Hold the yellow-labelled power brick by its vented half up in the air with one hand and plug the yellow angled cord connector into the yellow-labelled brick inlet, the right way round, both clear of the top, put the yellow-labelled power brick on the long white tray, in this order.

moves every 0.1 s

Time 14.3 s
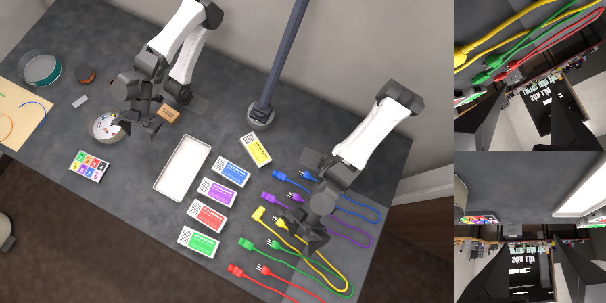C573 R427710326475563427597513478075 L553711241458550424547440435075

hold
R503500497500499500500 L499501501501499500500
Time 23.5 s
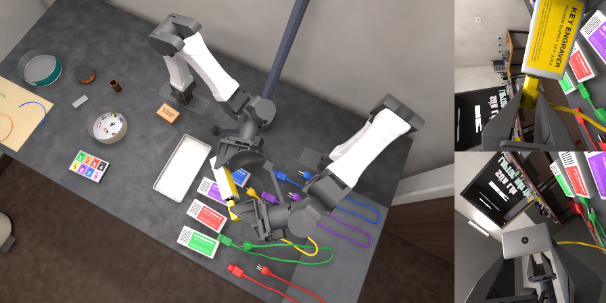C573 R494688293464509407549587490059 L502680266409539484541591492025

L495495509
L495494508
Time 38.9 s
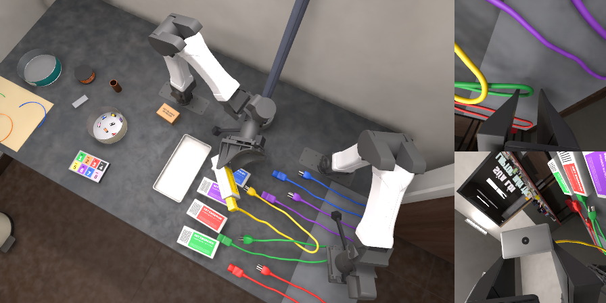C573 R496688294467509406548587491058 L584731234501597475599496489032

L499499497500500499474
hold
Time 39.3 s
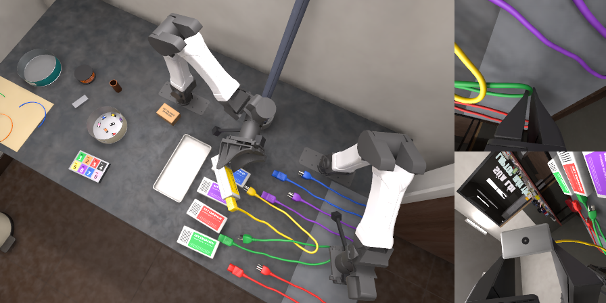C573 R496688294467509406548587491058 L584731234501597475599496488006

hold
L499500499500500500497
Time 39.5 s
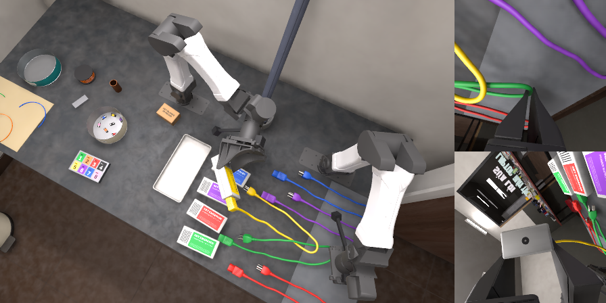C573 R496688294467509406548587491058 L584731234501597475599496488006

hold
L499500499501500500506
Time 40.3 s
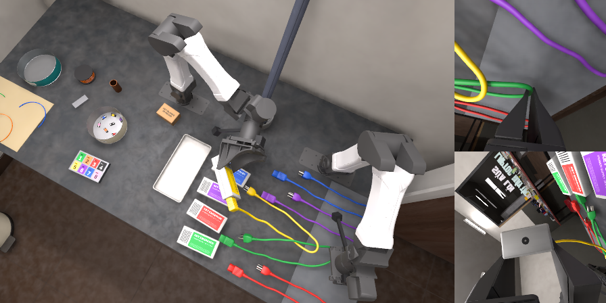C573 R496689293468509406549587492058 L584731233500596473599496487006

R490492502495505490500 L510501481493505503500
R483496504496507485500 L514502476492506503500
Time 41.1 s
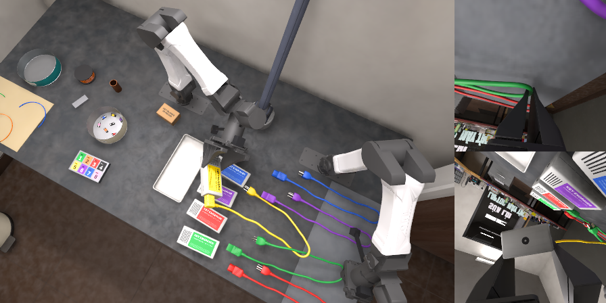C573 R485700298464530411579561489058 L592733217481588456594503467006

R467498513496516482500 L518500465487507501500
R470498513496515483500 L517500468488506501500
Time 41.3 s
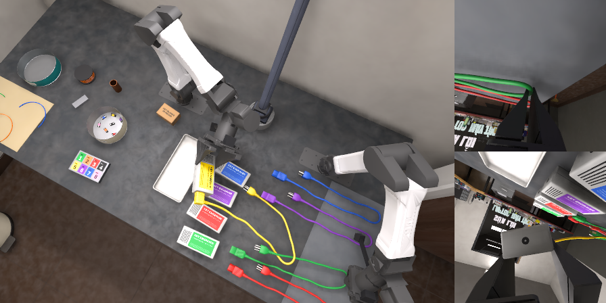C573 R480703301461536415584552484058 L595733212478584451592502462006

R474499511496514482500 L514500472490505501500
R475500511497514482500 L511499478492504501500
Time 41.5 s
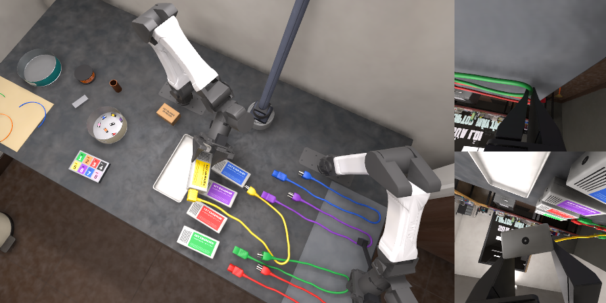C573 R477706303461543418589542480058 L596734209474581448591502459006

R475501511497514483500 L510498482493503500500
R476501511497514484500 L509497486
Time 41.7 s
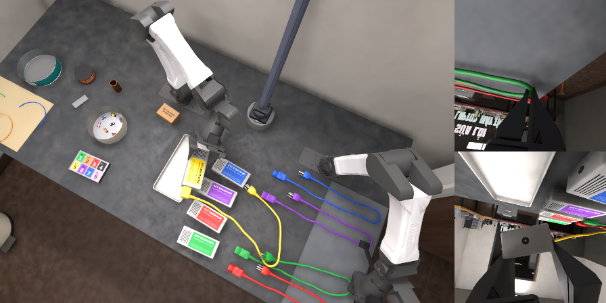C573 R474708306462549422591532475058 L596734207473580447590502457006

R478502511498514484500
R480503510498513484500
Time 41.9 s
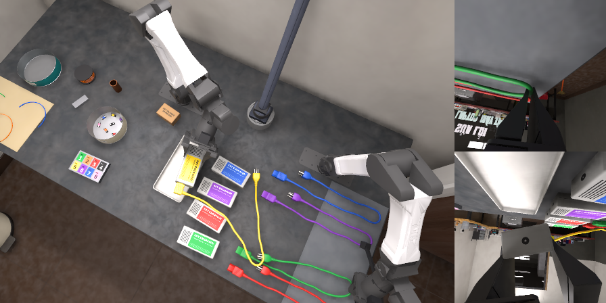C573 R470711308461555427592524469058 L597734207473580446590502457006

R483504509498512482500 L505498492
R486503509497512482500
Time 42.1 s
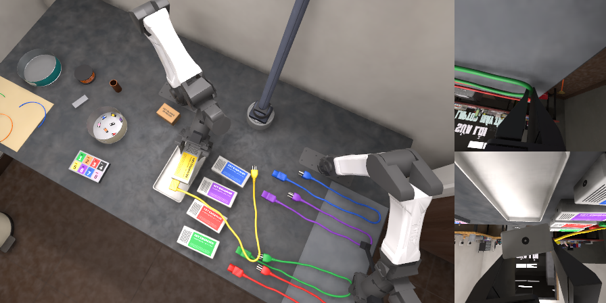C573 R468714311463562431592515464058 L597734207473580446590501457006

R488503508497512483500
R490504506497510485500
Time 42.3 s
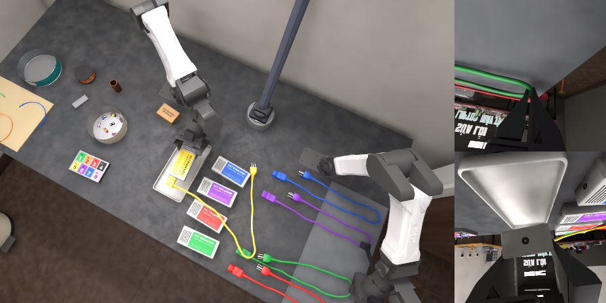C573 R466716314465567434591506458058 L597734207473580446590501457006

R492506503497508488500
R495504499495506493500
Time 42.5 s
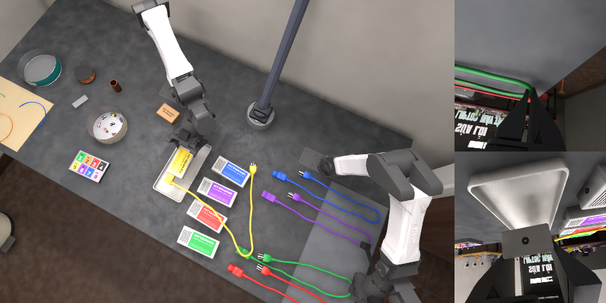C573 R465718316467570437590502456058 L597734207473580446590501457006

R497502495494504496500
hold
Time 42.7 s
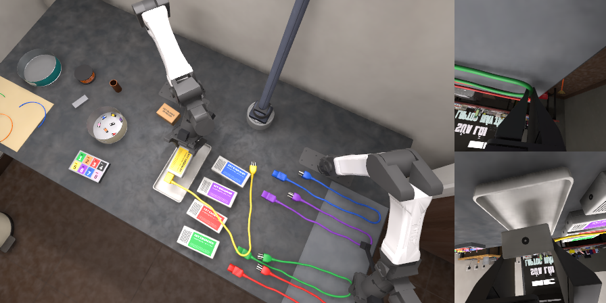C573 R464721317468572438589501454058 L597734207473580446590501457006

R499492490
hold
hold
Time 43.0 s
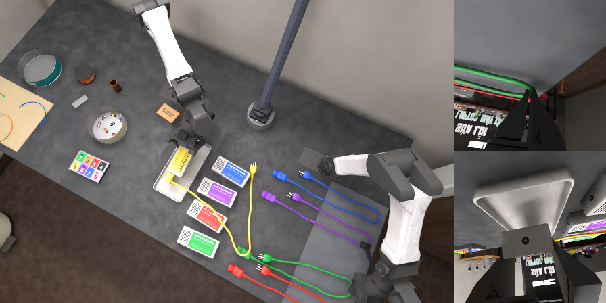C573 R464721317468572438589500454058 L597734207473580446590501457006

R499494489493503499500 L505498493498502499500
R497498488494503500500 L505498494498504499500
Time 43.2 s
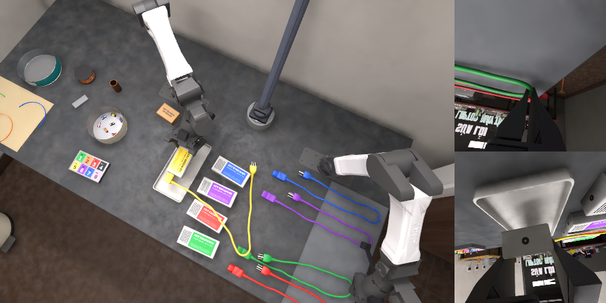C573 R464722317468571438589500454058 L597734206473580446590501456006

R496506487 L505497495498508500500
R495513487495503501500 L505497497499512500500
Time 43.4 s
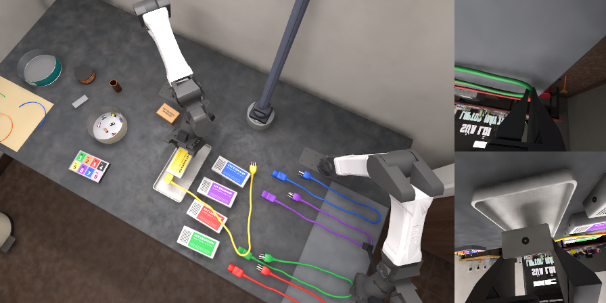C573 R463724317467571438588500453058 L598733206471579447588500452006

R495516489 L505498498499514500500
R496515491 L504498500499515500500
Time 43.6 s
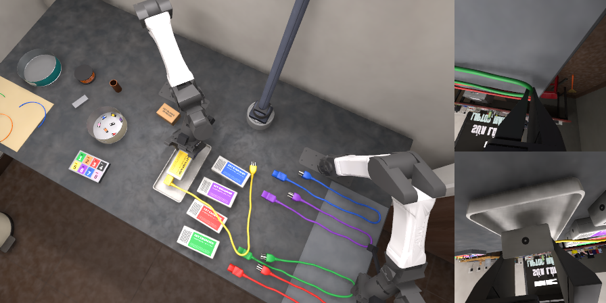C573 R463728316466571439588501453058 L598733206466579449583500444006

R497513494497501501500 L504498501500516501500
R496513499500500502500 L503498501500516501500
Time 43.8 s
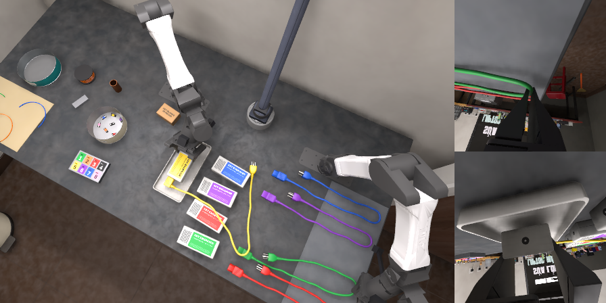C573 R463730314467570436588498452058 L599733207461579453577500436006

R496515505504500502500 L503499501500516501500
R496516510506499501500 L502499502500514501500
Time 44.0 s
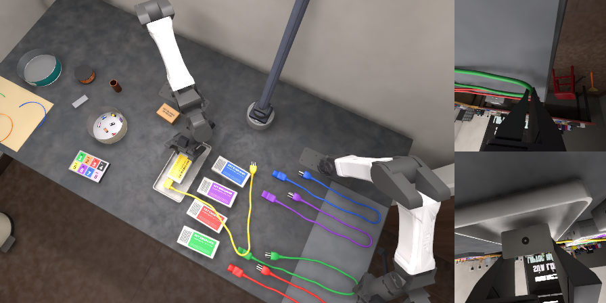C573 R463730313466568435588498452058 L599732207457579457570500429006

R496516512507499501500 L502499501500512501500
L501500500500508501500
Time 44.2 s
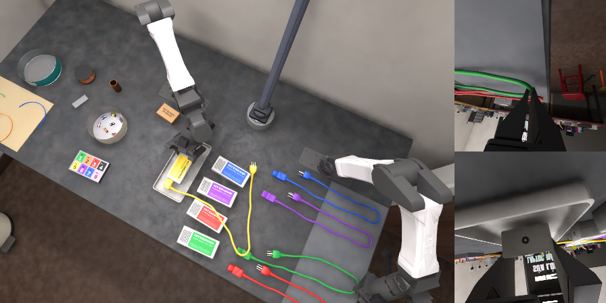C573 R463731313466568435588498452058 L600732208453579461564500423006

L501500499500505501500
hold
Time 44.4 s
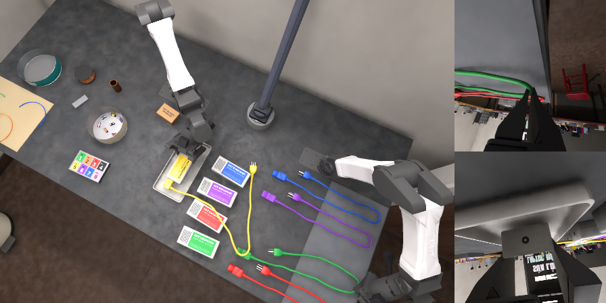C573 R463731313466568435588498452058 L600732208452579462562500421006

hold
hold
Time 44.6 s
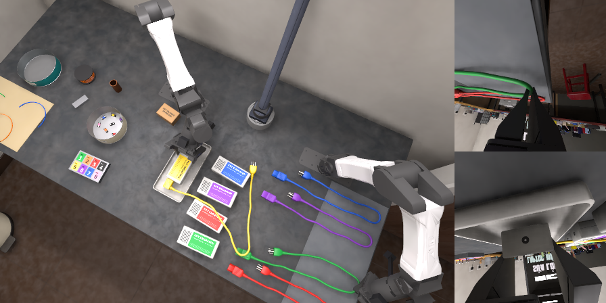C573 R463731313466568435588498452058 L600732208452579463561500421006

R497513511506500501500 L500502498500495501500
R498511509505500501500 L499504498500490501500
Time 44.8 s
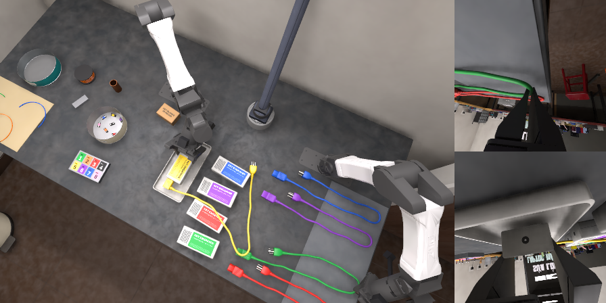C573 R463731313466568435588498452058 L599732207453579461564500423006

R498508507504500500500 L499507498500484501500
R498506505502500500500 L498506499500482500500
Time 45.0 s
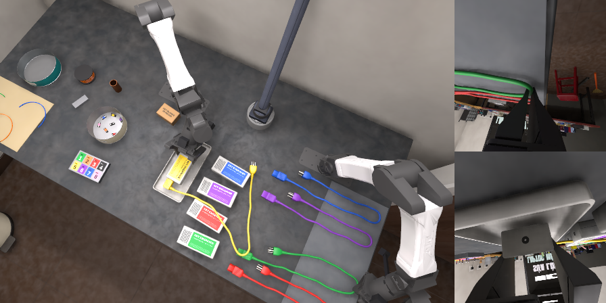C573 R463731313466568435588498452058 L600735207456579457572502430006

R499504503 L497502497499482499500
R500503502501499500516 L496502497499485499522
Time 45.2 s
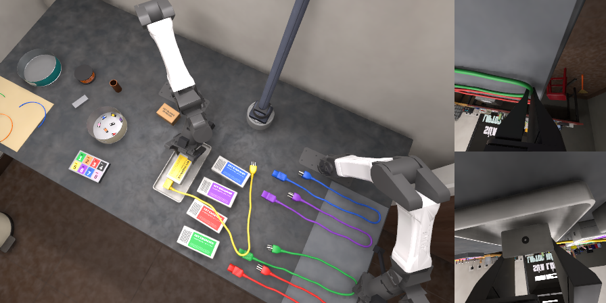C573 R463731313466568435588498452058 L600735206462579452580501439006

R500502501 L497503498
L497503499499497500500
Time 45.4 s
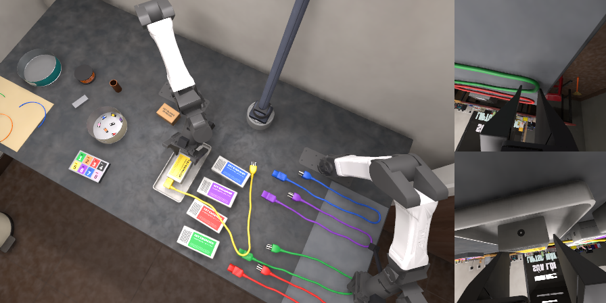C573 R463731313466568435588499452074 L598735207463579452582504443028

L503503495497499497500
L503502495
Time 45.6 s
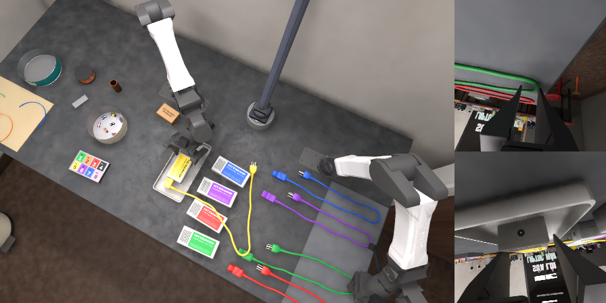C573 R463731313466568435588499452074 L598735207463579451582503443028

R500498501 L503499495
R500492501 L503494495
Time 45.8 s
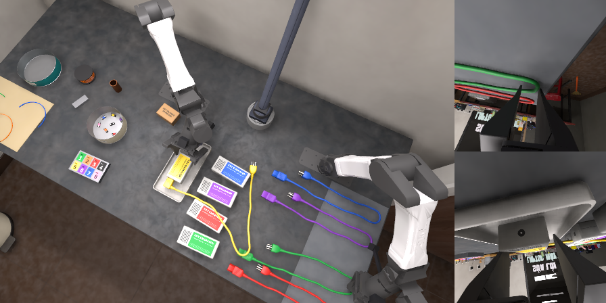C573 R463731313466568435588499452074 L598735207463579451582503443028

R501481500 L503484496
R502469498499500499500 L503472496
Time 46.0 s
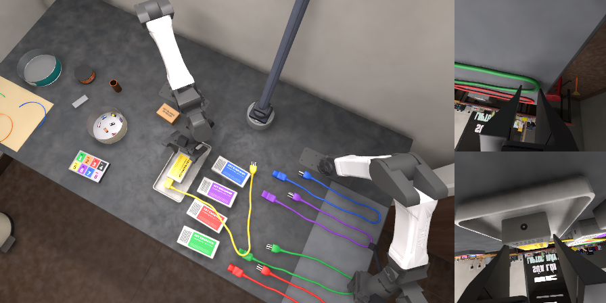C573 R462728314465569436588500453074 L598734208463579452582504443028

R503461499 L502460497
R504458503 L502454499
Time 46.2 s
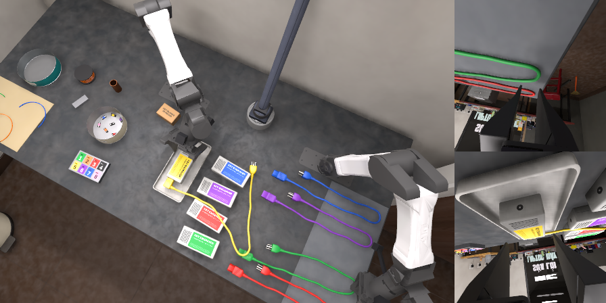C573 R463721314466569436588499452074 L598727208464579451583503444028

R505459507 L501453504
R506461510 L501455506
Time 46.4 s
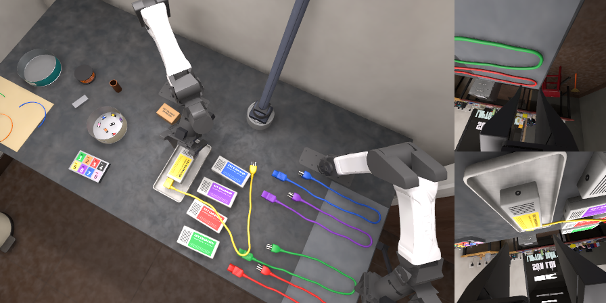C573 R464714315466569436588499453074 L598719209464579450583502444028

R505468510 L501464506
R503476507 L501473504
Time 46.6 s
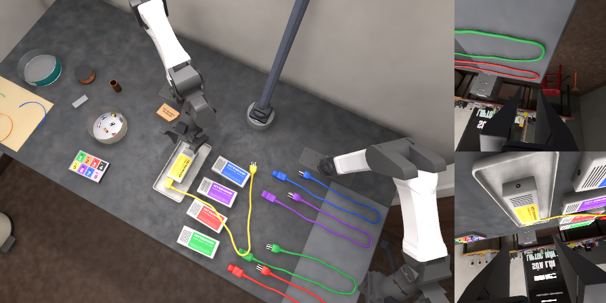C573 R465709317467569436588499453074 L598714210464579450583502444028

R501485504 L502483502
hold
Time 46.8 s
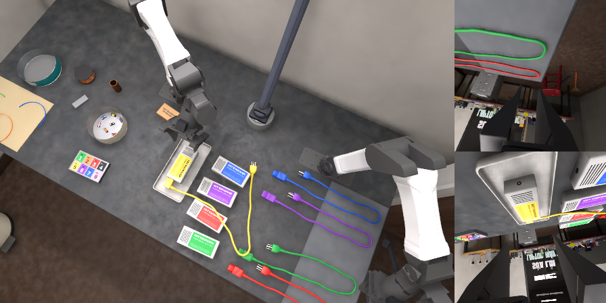C573 R465707318466569436588499453074 L598713211464579451583502444028

hold
hold
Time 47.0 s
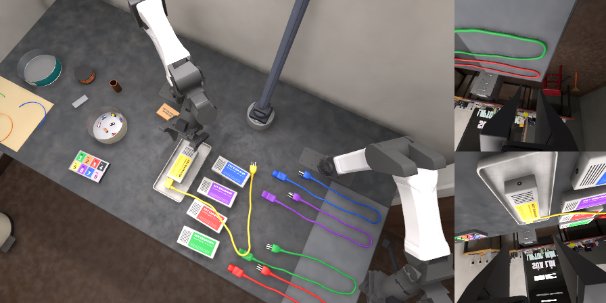C573 R465707318466569436588499453074 L598713211464579451583502444028

hold
hold
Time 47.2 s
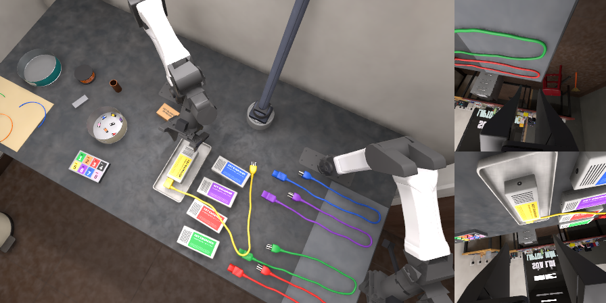C573 R465707318466569436588499453074 L598713211464579451583502444028

hold
hold
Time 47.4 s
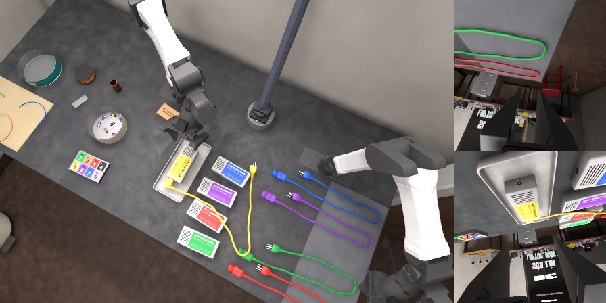C573 R465707318466569436588499453074 L598713211464579451583502444028

hold
hold
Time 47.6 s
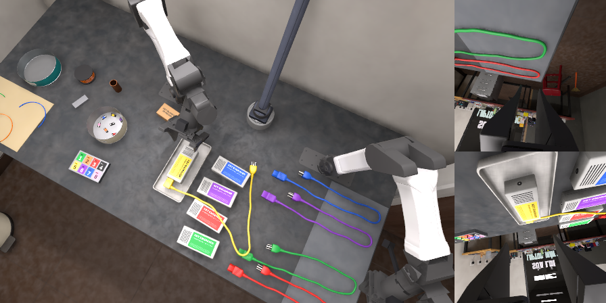C573 R465707318466569436588499453074 L598713211464579451583502444028

done
